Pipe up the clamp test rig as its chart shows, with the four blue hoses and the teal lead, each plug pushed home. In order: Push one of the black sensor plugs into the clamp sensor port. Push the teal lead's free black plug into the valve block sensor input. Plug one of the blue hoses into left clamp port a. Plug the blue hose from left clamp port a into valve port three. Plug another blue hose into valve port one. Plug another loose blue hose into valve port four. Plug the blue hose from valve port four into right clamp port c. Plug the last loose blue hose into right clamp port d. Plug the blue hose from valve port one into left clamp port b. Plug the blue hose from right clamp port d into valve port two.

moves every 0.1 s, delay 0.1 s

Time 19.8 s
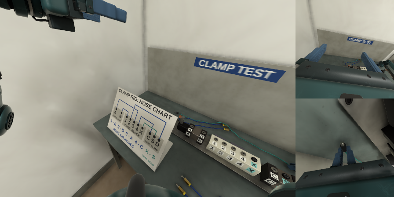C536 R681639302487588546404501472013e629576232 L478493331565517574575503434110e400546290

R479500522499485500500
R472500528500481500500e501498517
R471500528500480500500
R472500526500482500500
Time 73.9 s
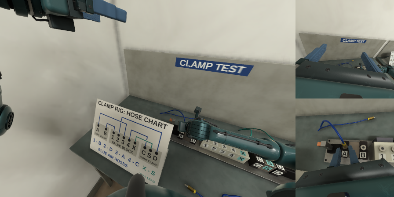C536 R556612342513573567598499483024e619574277 L478493331565517574575503434110e400546290

R514483509494488480500
R521493519492485474500
R525499526489482470500
R527501528487481469500e495486514
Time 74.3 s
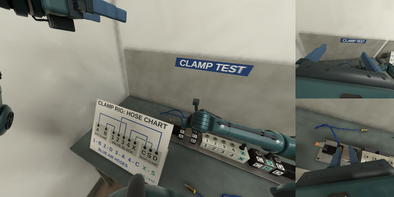C536 R562605345522573564596472500024e619569280 L478493331565517574575503434110e400546290

R526500528485480469500e495485515
R527499528483480470500
R526500527482481471500
R525503526480481472500
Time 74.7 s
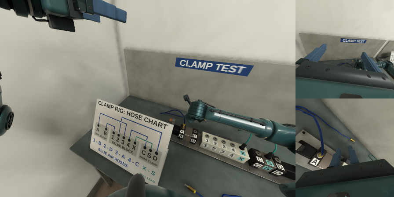C536 R573605356537573558570437534024e617563286 L478493331565517574575503434110e400546290

R523507524478481474500
R521514522476481475500
R519520519475481477500
R517526516474480478500
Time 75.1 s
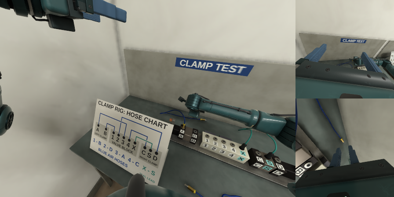C536 R582608367551572547531434568024e612561292 L478493331565517574575503434110e400546290

R516528514473481479500
R515530514471481481500
R515529514470482483500
R513527512471483486500
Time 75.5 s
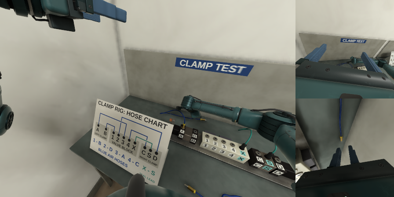C536 R589620374561571534491463592024e603562299 L478493331565517574575503434110e400546290

R511523510475485489500
R507514507485491493500
R503506502494496497500
R500501500499499500500
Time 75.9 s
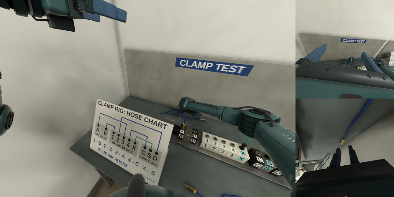C536 R594629378567570523469499595024e593564304 L478493331565517574575503434110e400546290

hold
hold
hold
hold
R506504501500500500514
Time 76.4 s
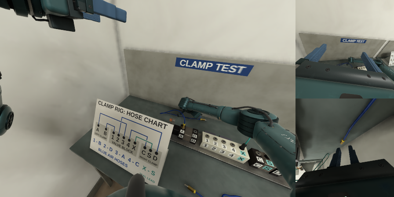C536 R594630378567571523468500595024e593564305 L478493331565517574575503434110e400546290

R513508502
R523514504
R527517506e499504499
R523519505
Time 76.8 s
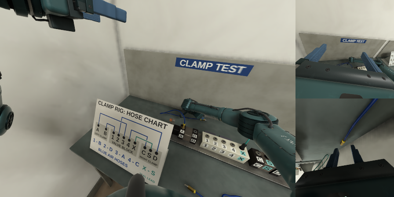C536 R601634379567571523468500595038e593566304 L478493331565517574575503434110e400546290

R515518503
R507517501
R503513501
R499508500
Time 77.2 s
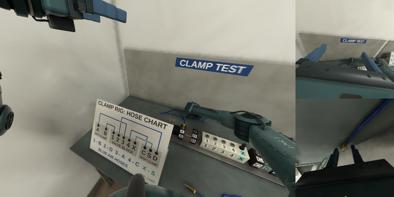C536 R606642380567571523468500595038e591569304 L478494331565517574575503434110e400546290

hold
hold
hold
R500502500499499500462
R500501500
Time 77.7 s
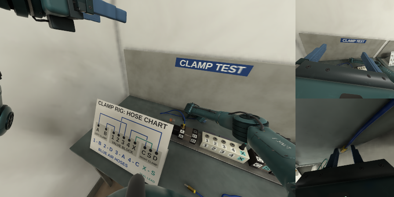C536 R606642381567570523468499595038e590570304 L478494331565517574575503434110e400546290

R500501499
hold
hold
hold
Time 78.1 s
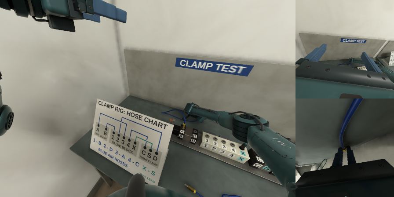C536 R606642381567570524467500594014e590570304 L478494331565517574575503434110e400546290

hold
R501495499
R501488499500501500500
R501477500502501501500
R500469498504502502500
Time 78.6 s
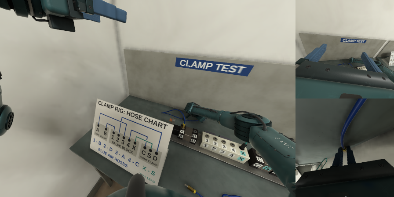C536 R606640380567570523468500595013e591569304 L478494331565517574575503434110e400546290

R502464493510505504500
R504465488517508508500
R506468483523511512500
R507471480527513516500
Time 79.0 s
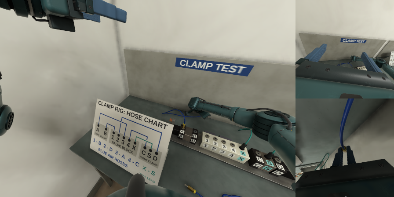C536 R607626378564571529474485595013e604562299 L478494331565517574575503433110e400546290

R506472478529514519500e541485463
R506472478527514521500
R506472478525515523500
R506474476524516526500
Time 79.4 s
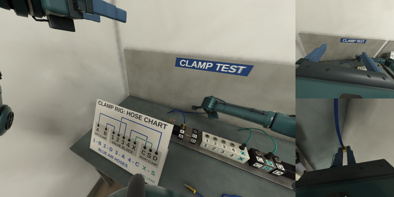C536 R610613369553571546501446584013e621555284 L478493331565517574575503433110e400546290

R503478474522516528500
R501483471520515529500
R497490468518515529500
R495496464516516531500
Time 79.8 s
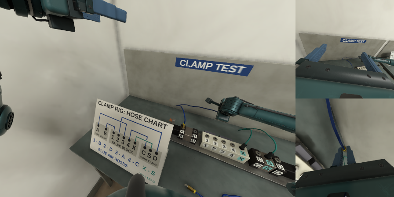C536 R611604358537572558543431559013e632549265 L478493331565517574575503433110e400546290

R493499462513516532500
R493500461510515533500
R492501461507515534500
R492502461505516534500
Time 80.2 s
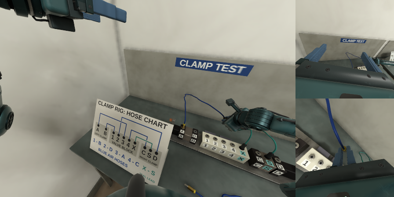C536 R609602343518573566581450532013e637540245 L478493331565517574575503433110e400546290

R493505466503514530500e497485463
R494510470501512526500
R496516479500508519500
R498521487499505511500
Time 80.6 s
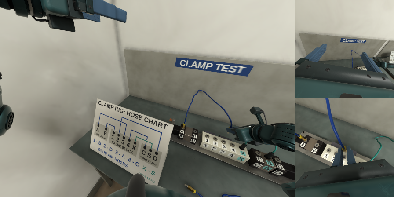C536 R606604328499573568599490512013e636533229 L478493331565517574575503433110e400546290

R499515494499502505500
hold
R500501500
hold
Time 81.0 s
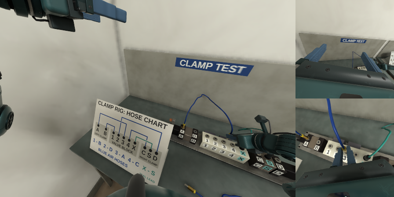C536 R605610325494574568600500508013e636533228 L478494331565517574575503434110e400546290

hold
hold
hold
hold
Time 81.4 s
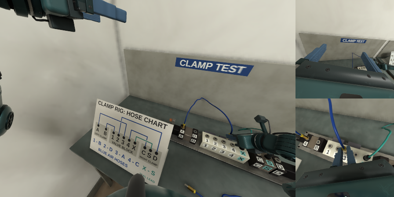C536 R605610325495574567600500508013e636533228 L478494331565517574575503434110e400546290

hold
hold
hold
hold
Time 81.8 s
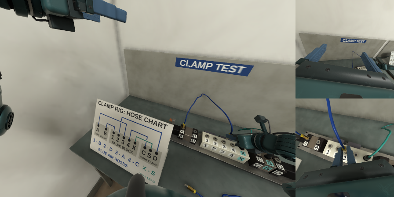C536 R605610325495574568600500508013e636533228 L478494331565517574575503434110e400546290

hold
hold
hold
R500503500
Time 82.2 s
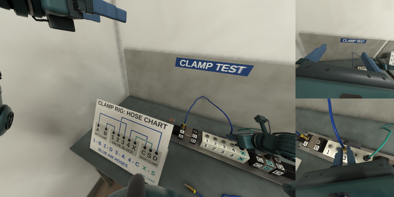C536 R605610325495574568600500508013e636533228 L478494331565517574575503434110e400546290

R500507501501500500500
R499512502
R499514502
R500509502
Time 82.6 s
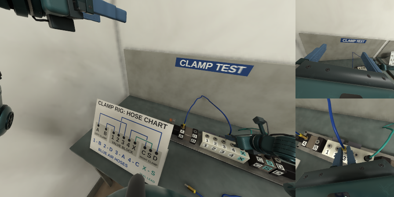C536 R605613325494573568600500508013e636535230 L478494331565517574575503434110e400546290

hold
hold
hold
hold
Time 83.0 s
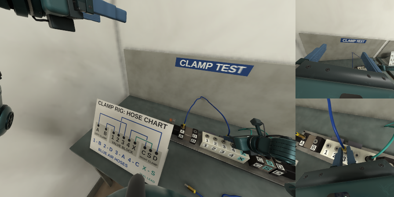C536 R605615326495573568600500508013e637536231 L478494331565517574575503434110e400546290

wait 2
R500501499
R500503499
R500505499
R500507499
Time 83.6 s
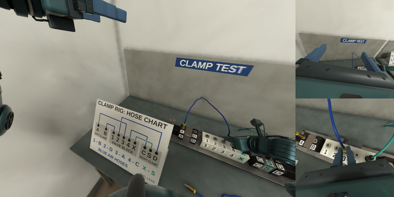C536 R605616326495573568600500508013e637536231 L478494331565517574575503434110e400546290

hold
hold
hold
R500505499
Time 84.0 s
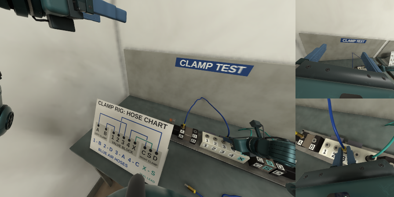C536 R605617326495573569600500508013e637536232 L478494331565517574575503434110e400546290

R500508499
R500511499
R500513499
R500514499
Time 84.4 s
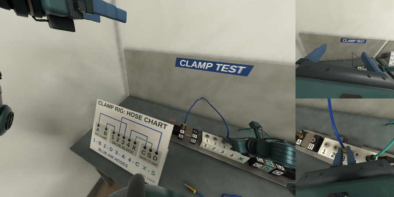C536 R605619326495572569600500508013e637537232 L478494331565517574575503434110e400546290

R500517499498500500500
R501516498499500500500
R500512497500500500500
R500512497500500501500
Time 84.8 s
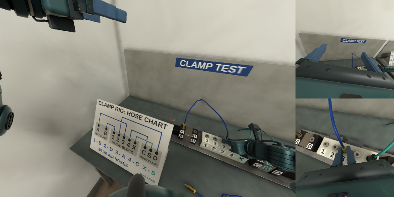C536 R606620326495570572600499508013e637539233 L478494331565517574575503434110e400546290

R500511497499500501500
R500506498497500500500
R500501498494500500500
R500497499494500500500
